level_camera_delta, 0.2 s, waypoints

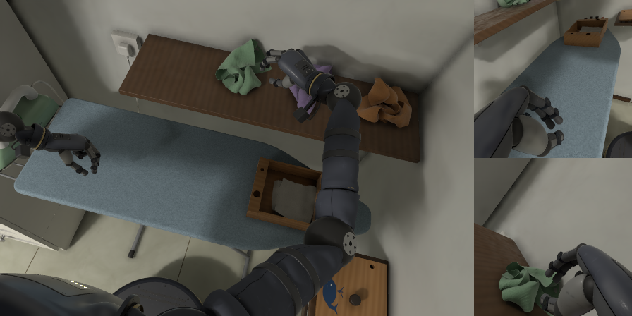R 126 627 586, -41 78 47, -50 -63 60, 25, tips 15 27 124, 24 67 125, 6 66 125, -10 40 66, -21 39 60. L -367 841 394, 23 90 -36, -85 0 -53, 8, tips 15 -35 125, 24 -58 125, 7 -58 125, -10 -40 66, -21 -39 60. Base. Camera 1833, 6 88 47, 100 -7 0

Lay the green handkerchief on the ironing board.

R493512530503498502500t500500500i500500500m500500500r500500499l500500500 L500500500500500500499t501500500i500500500m500499500r500500500l500500500 B500500500
